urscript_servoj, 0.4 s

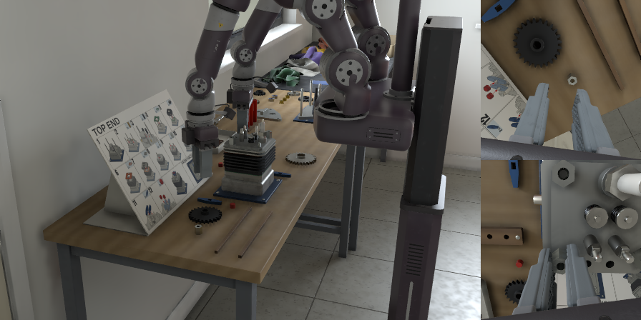R joints -32 20 40 90 0 30 20, 380 11 172, 0 0 -100, -21 98 0, 16. L joints 22 24 31 105 0 21 26, 375 316 157, -1 -1 -100, -75 66 0, 28. Torso joints 841. Base. Camera -159 1514 694, 32 -88 -36, -94 -34 0
servoj([-0.5577, 0.3457, 0.6992, 1.5746, -0.0014, 0.5170, 0.3468]) # right
rq_move(212) # right
servoj([0.3831, 0.4170, 0.5384, 1.8318, 0.0029, 0.3640, 0.4612]) # left
rq_move(179) # left
set_torso([0.841])
set_base([0.000, 0.000, 0.0000])

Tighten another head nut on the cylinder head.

servoj([-0.5555, 0.3571, 0.6902, 1.5714, 0.0015, 0.5294, 1.2634]) # right
rq_move(255) # right
servoj([0.4244, 0.5007, 0.5677, 1.7741, -0.0121, 0.3057, 1.2779]) # left
